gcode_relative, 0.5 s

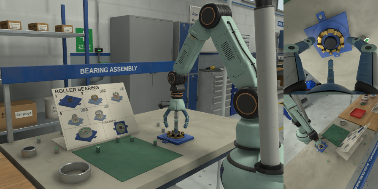R 346 -165 944, -1 1 -100, 34 -94 -1, 91, tips 0 -53 146, 46 27 147, -46 27 147. Base. Camera -72 1038 1327, 45 -88 -17, -89 -46 1

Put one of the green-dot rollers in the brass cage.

G91 G1 X4.3 Y-2.7 Z12.4 A-1.2 B-2.6 C0.0 S66.0
M100 (thumb) 0.0 14.1 0.1
M100 (index) -10.9 -6.7 0.0
M100 (middle) 11.1 -6.5 0.0
